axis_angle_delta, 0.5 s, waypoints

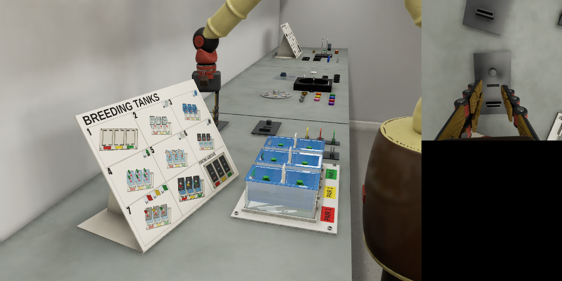R 699 -178 77, -1 1 -100, -97 -26 1, 36. Base. Camera 315 1013 479, 28 -90 -34, -95 -30 -1

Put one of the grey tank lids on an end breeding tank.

position: 0.5 -2.5 -3.1; rotation: -0.10 0.05 -0.99 0.5
base: 0.0 0.0 0.0
